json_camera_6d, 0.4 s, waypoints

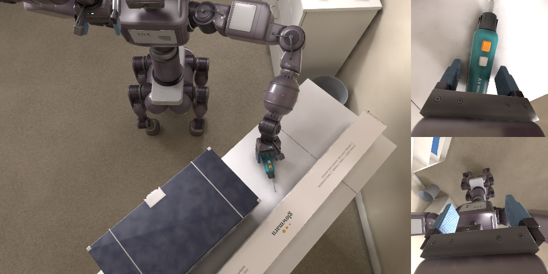R -330 -346 976, 0 41 91, -100 -2 0, 94. L 273 90 1361, 6 76 65, -99 15 -8, 70. Camera 1306, 0 -41 -91
{"right": {"position": [-0.330, -0.346, 0.976], "rotation": [-0.018, 0.913, -0.408, -1.000, -0.018, 0.003], "gripper": 0.094}, "left": {"position": [0.273, 0.090, 1.361], "rotation": [0.157, 0.636, -0.756, -0.986, 0.146, -0.082], "gripper": 0.070}}

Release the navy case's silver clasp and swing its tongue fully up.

{"right": {"position": [-0.330, -0.346, 0.976], "rotation": [-0.018, 0.913, -0.408, -1.000, -0.018, 0.003], "gripper": 0.094}, "left": {"position": [0.257, 0.053, 1.292], "rotation": [0.162, 0.628, -0.761, -0.985, 0.152, -0.084], "gripper": 0.070}}
